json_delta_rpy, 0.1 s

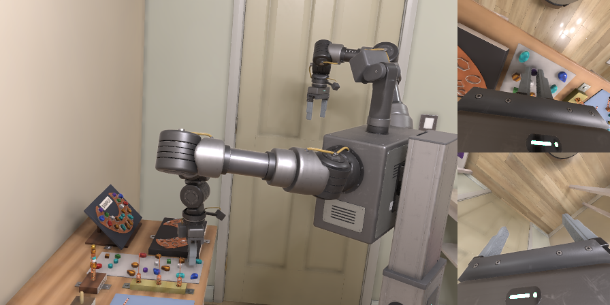R 479 -445 384, 0 0 -100, 0 100 0, 110. L 422 357 25, 0 0 -100, -77 63 0, 12. Base. Camera -429 1326 670, 59 -77 -23, -78 -62 7

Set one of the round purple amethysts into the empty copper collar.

{"left": {"position": {"x": 12.7, "y": -7.8, "z": 9.5}, "rotation": {"roll": -0.1, "pitch": 0.0, "yaw": 3.1}, "grip": 0.00}}
